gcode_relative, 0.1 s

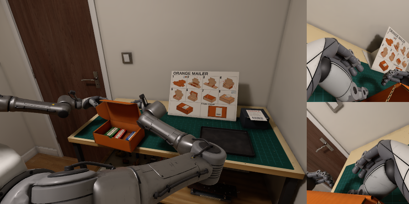R 751 -22 998, 0 95 -31, 100 -1 -3, 35, tips 14 25 134, 25 76 135, 7 76 136, -12 76 131. L 753 114 999, -2 -95 -31, -100 1 2, 34, tips 14 -26 135, 25 -76 136, 6 -75 135, -11 -76 131. Base. Camera -42 -444 1419, 86 30 -41, 29 -95 -7

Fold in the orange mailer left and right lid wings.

T1 G91 G1 X-1.3 Y-1.1 Z0.2
T1 M100 (thumb) -0.4 1.2 -0.5
T2 G91 G1 X-1.4 Y1.4 Z0.2 A0.0 B0.0 C0.0 S33.8
